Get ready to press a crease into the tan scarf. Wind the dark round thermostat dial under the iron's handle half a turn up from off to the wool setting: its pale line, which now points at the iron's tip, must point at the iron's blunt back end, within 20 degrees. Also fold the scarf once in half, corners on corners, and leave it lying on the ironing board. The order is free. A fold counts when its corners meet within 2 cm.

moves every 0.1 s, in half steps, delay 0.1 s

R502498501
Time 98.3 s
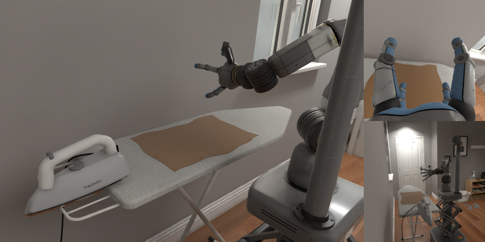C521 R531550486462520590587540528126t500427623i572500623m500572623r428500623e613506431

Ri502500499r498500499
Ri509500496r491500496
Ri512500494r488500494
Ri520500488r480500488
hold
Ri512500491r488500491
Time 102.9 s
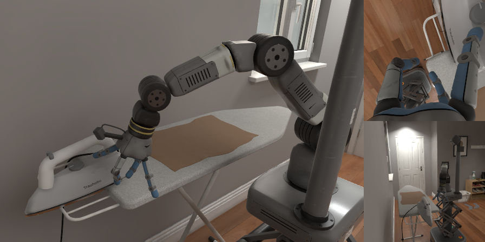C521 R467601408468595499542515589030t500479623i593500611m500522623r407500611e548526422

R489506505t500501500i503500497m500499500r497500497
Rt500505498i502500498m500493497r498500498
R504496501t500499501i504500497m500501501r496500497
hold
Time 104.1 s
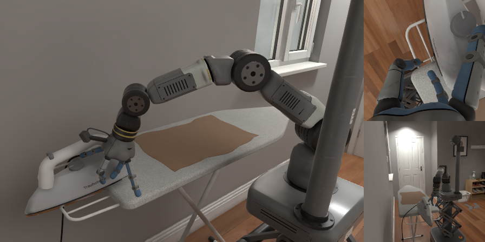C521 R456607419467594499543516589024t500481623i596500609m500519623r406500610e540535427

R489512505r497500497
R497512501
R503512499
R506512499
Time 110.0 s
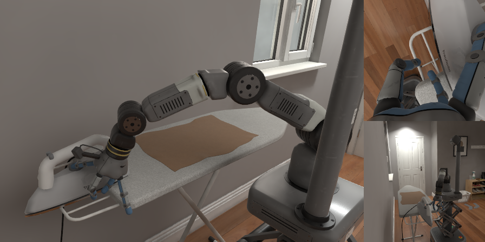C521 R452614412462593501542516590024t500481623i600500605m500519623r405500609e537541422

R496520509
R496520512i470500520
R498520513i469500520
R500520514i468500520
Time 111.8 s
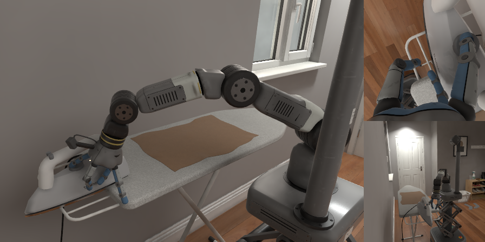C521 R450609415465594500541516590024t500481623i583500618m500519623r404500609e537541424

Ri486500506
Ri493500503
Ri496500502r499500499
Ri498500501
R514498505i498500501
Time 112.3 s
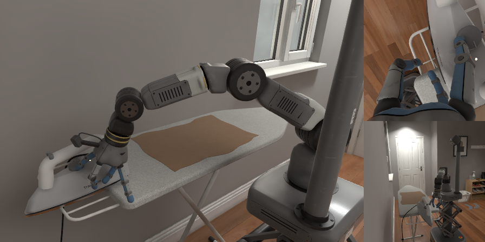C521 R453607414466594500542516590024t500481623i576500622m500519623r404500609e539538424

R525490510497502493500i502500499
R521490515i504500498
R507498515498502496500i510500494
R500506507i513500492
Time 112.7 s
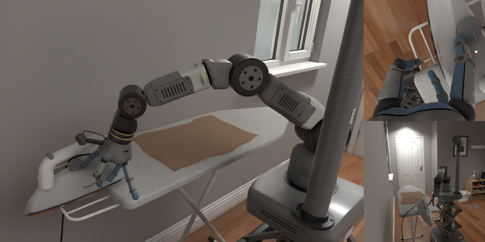C521 R456606416468595499543515589024t500481623i579500621m500519623r405500609e540536425

R500512500i512500492
R501514498i511500493
R503516499i510500492
R506516499i509500493
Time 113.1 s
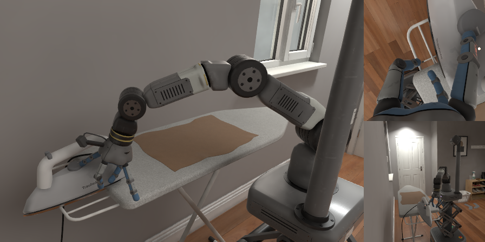C521 R456609416469595499543515589024t500481623i590500614m500519623r405500609e539537425

R506516499i508500493
R506516499i508500493
R506516499i507500493
R506516499i506500493
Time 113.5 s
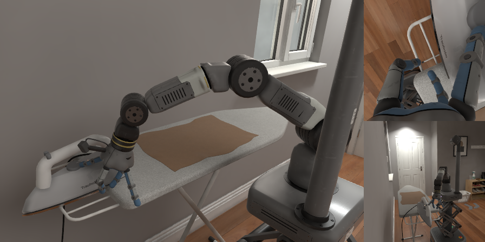C521 R457612415468595499543515589024t500481623i598500607m500519623r405500609e540536424

R506518499
R506514499
Ri499500501
hold
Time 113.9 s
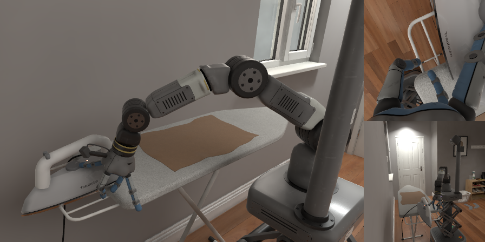C521 R458615415468595499543515589024t500481623i604500600m500519623r405500609e540537424

Ri497500503
Ri496500504
Ri495500505
R506504502i494500506
R506510502i493500507
R506514502i491500508
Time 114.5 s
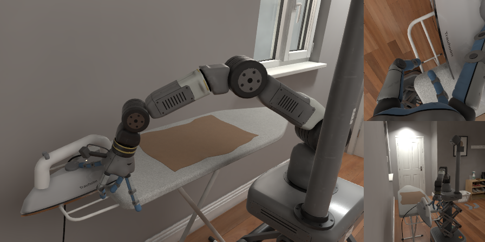C521 R457615415468595499543515589024t500481623i604500600m500519623r405500610e539537424

R508516503i490500509
R509516501i489500510
R509516501i488500511
R509516501i487500512
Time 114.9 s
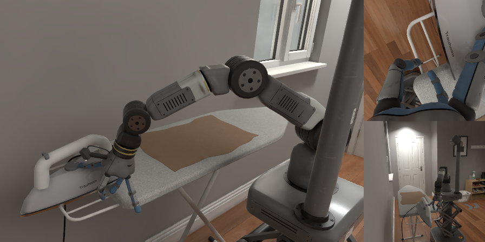C521 R457616415466594500542515589024t500481623i605500599m500519623r405500610e539537424

Ri486500513
Ri484500514
Ri485500514
Ri484500514
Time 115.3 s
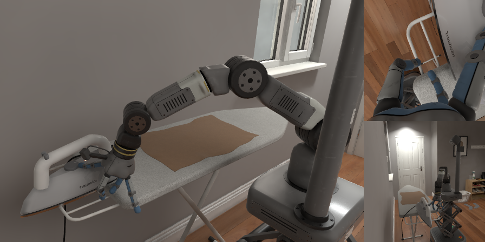C521 R457616415466594500542515589024t500481623i605500599m500519623r405500610e539537424

Ri484500515
Ri483500515
Ri483500515
Ri482500516
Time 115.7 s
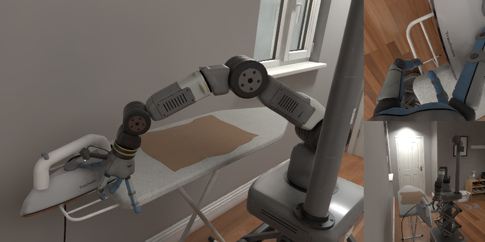C521 R457616415466594500542515589024t500481623i605500599m500519623r405500610e539537424

Ri482500516
Ri481500516
R507506505i481500515
R503496507
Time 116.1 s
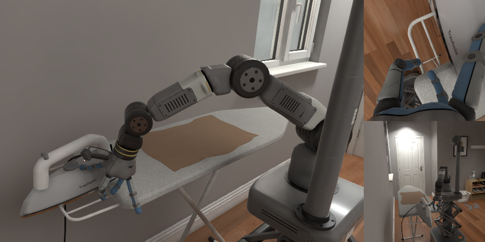C521 R458616414465594500542515590024t500481623i602500603m500519623r405500610e540536424

R504490505i482500513
R510486502i484500511
R524480497
R538472490i489500507
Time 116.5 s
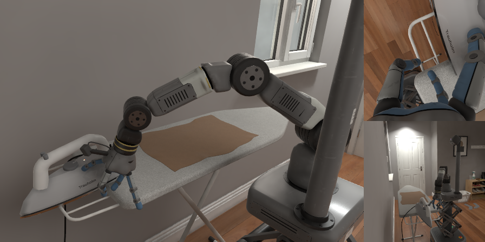C521 R460612415468595499543515589024t500481623i586500615m500519623r405500610e541534424

R549464483i502500500
R555460480i511500494
R551462482i512500492
R542468485i508500494
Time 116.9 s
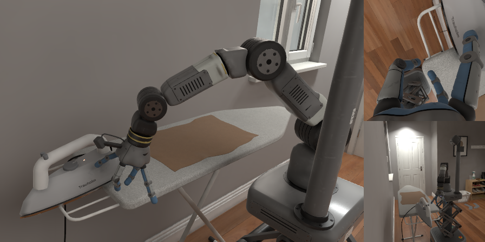C521 R469606411469595499543515589024t500481623i591500613m500519623r405500610e548526423

R527480489i503500497
Ri503500497
hold
Ri502500498
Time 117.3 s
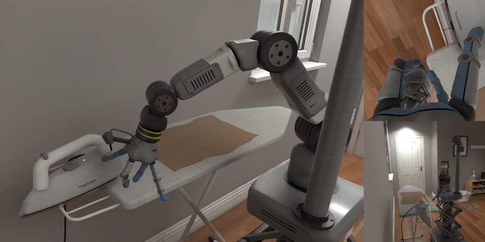C521 R474603409469595499544515589024t500481623i594500611m500519623r405500610e553521423

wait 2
R502496501i502500498
R504494501
hold
Ri502500498
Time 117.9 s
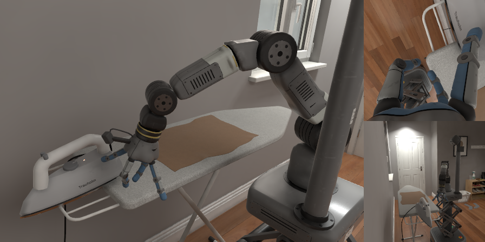C521 R474602410469595499544515589024t500481623i592500612m500519623r405500610e553521423

hold
Ri504500496
R509496508500502500500t500497500m500503500
R526492523503508499500
R545490541506514499500t500492500m500508500
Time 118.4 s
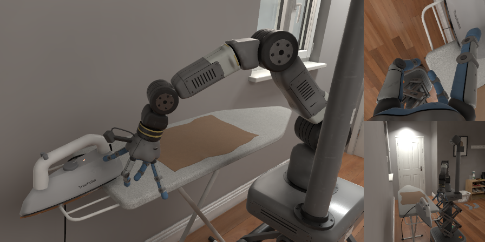C521 R476602412469595500546514588028t500479623i592500612m500520623r405500610e555519424

R559486556507518497500t500494500
R564486569508522496500t500492500m500509500
R556488580509522494500t500494500m500507500
R545492590508520496500t500492500m500509500
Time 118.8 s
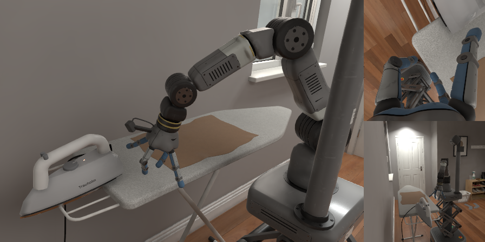C521 R489599427473596510559508580045t500471623i592500612m500529623r405500610e564513428

R530496597508520496500t500493500
R522500598508518496500t500492500m500508500
R518500597507516497500t500494500m500506500
R513502594505514496500t500495500m500506500
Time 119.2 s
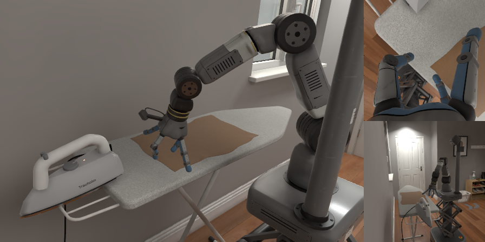C521 R494599449477596518570503572062t500462623i592500612m500537623r405500610e567511434

R502506582502510494500
R488510570497506493500t500497500m500503500
R478512560494504491500
R471514553491502489500t500499500
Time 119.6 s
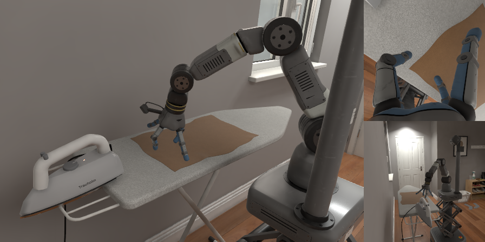C521 R491602465484597517574500567069t500459623i592500612m500541623r405500610e560516441

R467518550488500489500
R466520549488500489500
R465520546490500490500
R470522540491500492500
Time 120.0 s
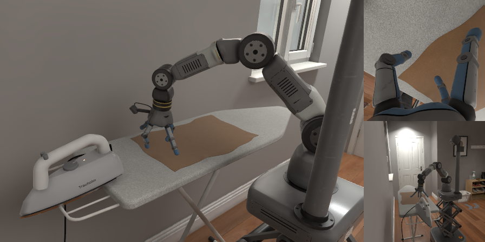C521 R485606474492599509574500567069t500458623i592500612m500541623r405500610e551524447

R479526530493500495500
R486528520497500498500
R490528515
R493524510
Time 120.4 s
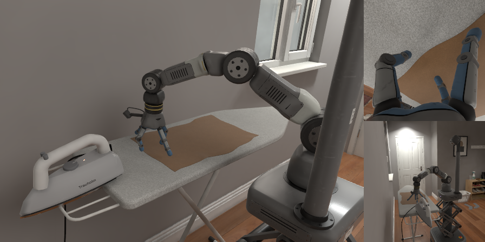C521 R479613481496600505574500567070t500458623i592500612m500541623r405500610e543537454

R498512503
hold
hold
hold
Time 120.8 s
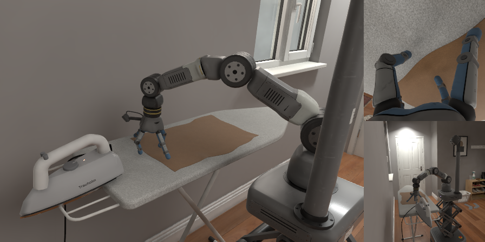C521 R479615481496600505574500567070t500458623i592500612m500541623r405500610e542538454

R503500499
R506504499
R506506499502502501500
R506506499
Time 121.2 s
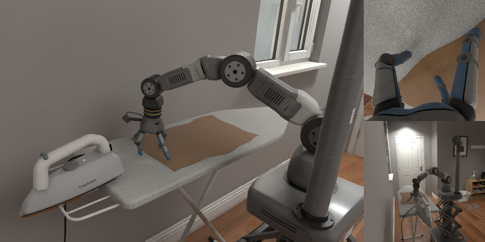C521 R479617481495600505574500567070t500458623i592500612m500541623r405500610e542538454

R504508501
R503508499
R503508499
R503510499
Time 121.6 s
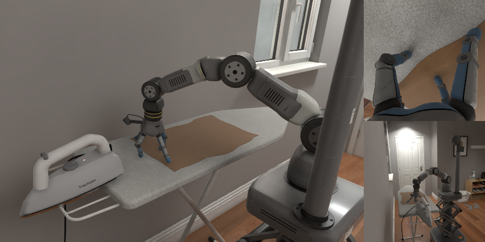C521 R479618481495600506574500567070t500458623i592500612m500541623r405500610e542538454

R503496499
hold
hold
hold
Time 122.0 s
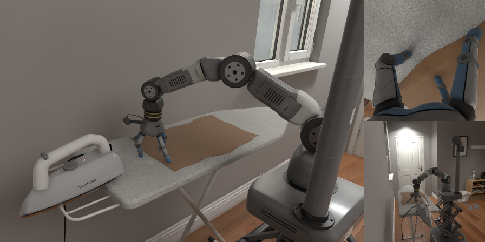C521 R479618481495600506574500567070t500458623i592500612m500542623r405500610e542538454

hold
hold
R503500499499500502500
R503504499
R503506499
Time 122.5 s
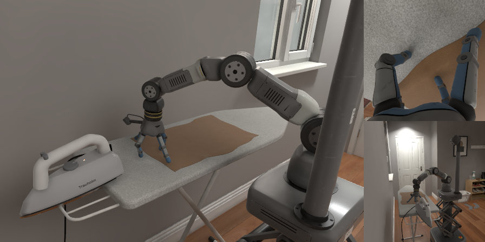C521 R479618481495600506574500567070t500458623i592500612m500541622r405500610e542538454

R503508499
Rm500501501
R503506499497500501500
Rm500501502
hold
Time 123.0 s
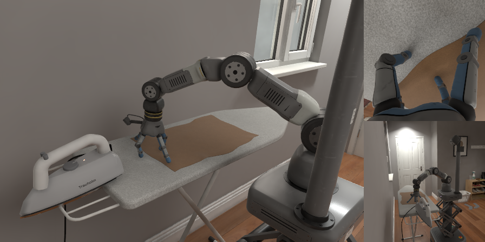C521 R479618481495600506575500567069t500458623i592500612m500541622r405500610e542539454

hold
Rt500503500m500497501r499500499
Rt500508499i502500498m500489499r501500500
Rt500503500i504500497m500495500r499500499
Rt500508498i502500498m500486498r501500500
Rt500501500i504500496m500497500r497500497
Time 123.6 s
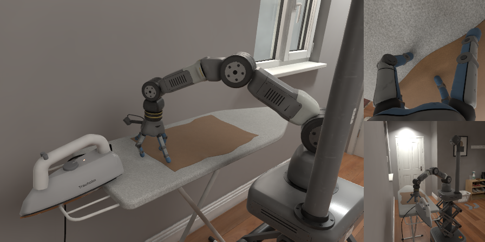C521 R480618481495600506575500567063t500463623i592500612m500540622r407500611e542539454

Rt500507499i502500498m500489499r499500499
Rt500509498i499500501m500484497r501500501
Rt500498501i504500496m500500501r496500496
Rt500502500i504500497m500493500r496500497
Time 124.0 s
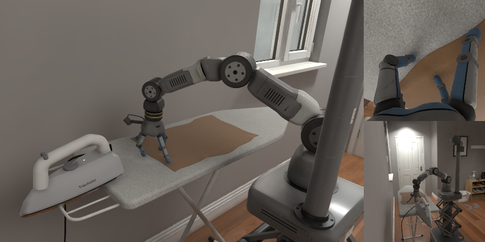C521 R480619481495600506575500567054t500470622i592500613m500537622r409500613e542539454

Rt500494502i503500497m500500502r497500497
Rt500501500i504500497m500498501r496500497
Rt500505499i501500499m500491499r499500499
Rt500511497i495500504m500484497r505500504
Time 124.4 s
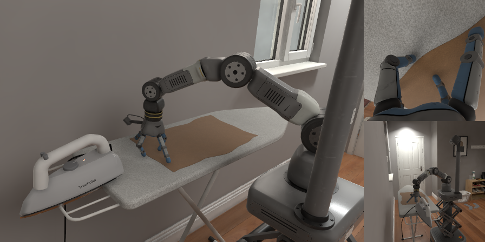C521 R479618481495600505575500567052t500469622i594500610m500535622r406500610e542539454

Rt500512496i495500504m500480495r505500504
Rt500510497i495500504m500481495r505500504
Rt500490503i505500496m500506503r495500496
Rr494500495
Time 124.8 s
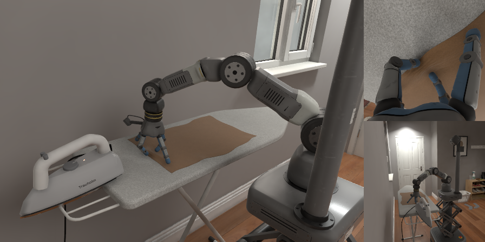C521 R479619481495600505574500567023t500482619i590500614m500518618r409500613e542539454

Rt500485504m500515505r494500495
Rt500489503m500513504r498500498
R503504499t500491503m500513504
Rt500500501m500502502
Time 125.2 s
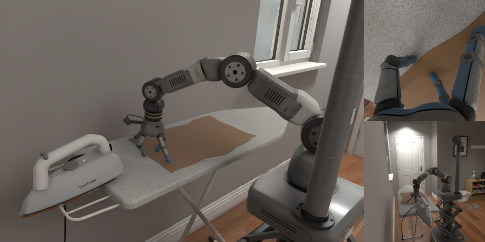C521 R479619481494600505574501567042t500470622i596500609m500525621r403500608e542539454

Rt500507499i498500501m500494499r503500503
Rt500512496i495500504m500488496r505500504
Rt500514495i495500504m500483494r505500504
Rt500511496i495500504m500484494r505500504
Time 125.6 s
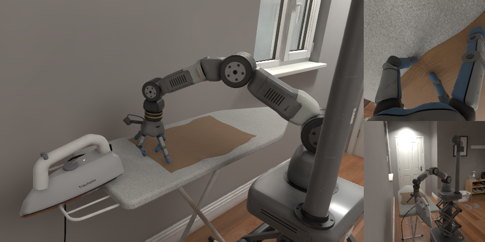C521 R479619481495600505575501567031t500476621i593500611m500520620r407500611e542539454

Rt500495503i504500497m500510504r496500497
Rt500491505r495500496
Rm500515506r495500495
Rt500494504m500508504r498500498
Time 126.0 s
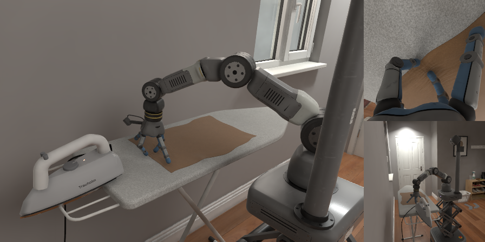C521 R479619481494600505575501567029t500478621i596500609m500520621r404500609e542539454

Rm500507504
Rt500499501m500503502r499500499
Rt500505499i499500501m500495499r500500499
Rt500510496i496500503m500488495r503500502
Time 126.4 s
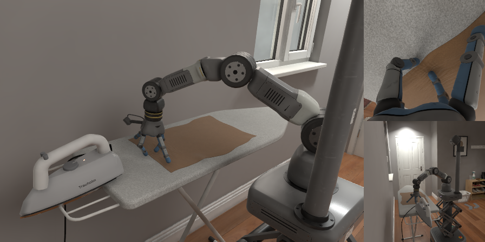C521 R479619481494600505575501567028t500479622i596500609m500520621r406500610e542539454

Rt500513495i493500505m500484493r505500504
Rt500508497m500489496r506500504
Rt500506497i495500504m500491496r505500504
Rt500504499i494500504m500495499r505500504
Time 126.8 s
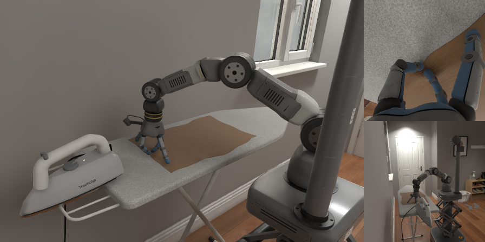C521 R479619481495600504574501567003t500490618i589500614m500506616r410500614e542539455

Rt500491505i506500495m500513507r495500495
Rt500489506i508500493r494500495
Rt500495504i509500493m500507505
Rt500495503i504500497m500507504r494500495
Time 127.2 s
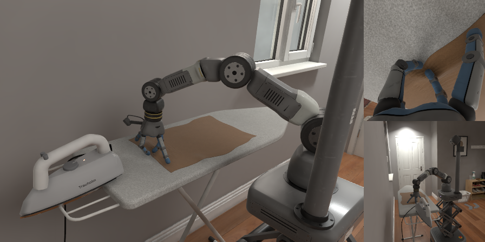C521 R479619481495600504575501567012t500487620i593500611m500512620r408500612e542539455

Ri502500499m500507504r497500497
Rm500508504
Rt500497502m500506504
Rt500502501m500500501r499500499
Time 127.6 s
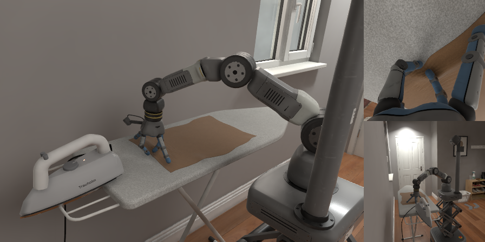C521 R479619481495600505575501567012t500486621i596500608m500512621r406500610e542539454

Rt500506498i497500503m500493497r501500501
Rt500511495i494500505m500487493r503500503
Rt500508496i494500505m500490495r506500505
Rt500507497i494500505m500491495r506500505
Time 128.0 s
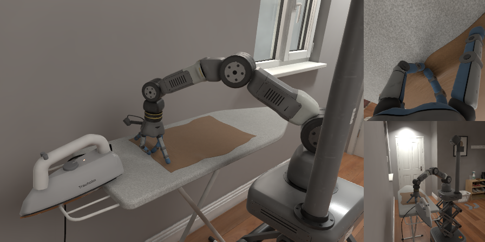C521 R479619481495600505575501567000t500494619i592500612m500504617r407500612e542539454

Ri495500504m500493496
Rt500505497i495500504r507500505
Rt500506497m500492496
Ri497500502
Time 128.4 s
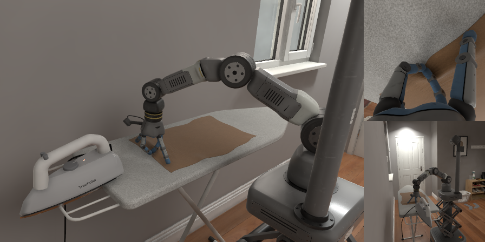C521 R479619481495600504575501567000t500495619i587500616m500504617r409500613e542539454

Rr505500504
Rt500507496m500491495r505500504
Ri499500501
Rr506500504
Rt500507496
R502498501r506500504
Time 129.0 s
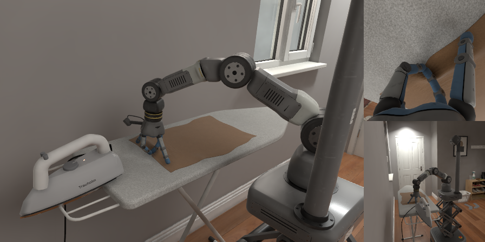C521 R479619481495600504575501567000t500495619i584500618m500504618r410500614e542539455

R507488505i501500500
R510476510
R514470512r506500504
R520470514503500502500i499500500r505500503
